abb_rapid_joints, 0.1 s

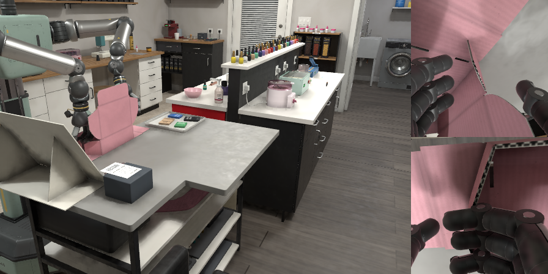R joints 95 21 -116 87 -66 6 64, 559 -122 47, 0 0 -100, -3 100 0, 17, tips 0 -51 142, 23 -18 116, 0 -17 120, -23 -21 113. L joints 101 49 -118 118 -44 -20 0, 558 165 104, 43 -24 -87, 82 51 27, 65, tips 0 48 145, 23 -36 147, 0 -34 147, -23 -35 147. Torso joints 735. Base. Camera 1583 -1079 588, -41 84 -36, 90 44 1
T_ROB_R: MoveAbsJ [95.3,21.5,-115.8,87.1,-66.2,5.9,63.9], vmax, fine, tool0;
T_ROB_R: g_MoveTo 16.5;
T_ROB_R: Set_thumb [0.0,-51.1,142.4];
T_ROB_R: Set_index [23.0,-18.1,115.6];
T_ROB_R: Set_middle [0.0,-16.9,119.8];
T_ROB_R: Set_ring [-23.0,-20.7,113.2];
T_ROB_L: MoveAbsJ [100.5,49.1,-118.1,117.6,-44.4,-20.2,-0.5], vmax, fine, tool0;
T_ROB_L: g_MoveTo 64.8;
T_ROB_L: Set_thumb [0.0,48.2,144.9];
T_ROB_L: Set_index [23.0,-35.5,146.8];
T_ROB_L: Set_middle [0.0,-34.3,147.0];
T_ROB_L: Set_ring [-23.0,-34.7,146.7];
Set_torso [734.6];
Set_base [0.0,0.0,0.0];

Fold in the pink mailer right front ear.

T_ROB_R: MoveAbsJ [94.4,21.0,-116.3,86.4,-65.6,5.8,63.6], vmax, fine, tool0;
T_ROB_R: g_MoveTo 16.2;
T_ROB_R: Set_thumb [0.0,-51.9,142.2];
T_ROB_R: Set_index [23.0,-11.0,123.7];
T_ROB_R: Set_middle [0.0,-16.8,119.9];
T_ROB_R: Set_ring [-23.0,-13.1,122.4];
T_ROB_L: MoveAbsJ [99.2,51.9,-118.7,116.4,-38.4,-17.8,-12.9], vmax, fine, tool0;
T_ROB_L: g_MoveTo 45.6;
T_ROB_L: Set_thumb [0.0,38.2,144.9];
T_ROB_L: Set_index [23.0,-23.5,146.8];
T_ROB_L: Set_middle [0.0,-22.3,147.0];
T_ROB_L: Set_ring [-23.0,-22.7,146.8];
Set_torso [733.7];
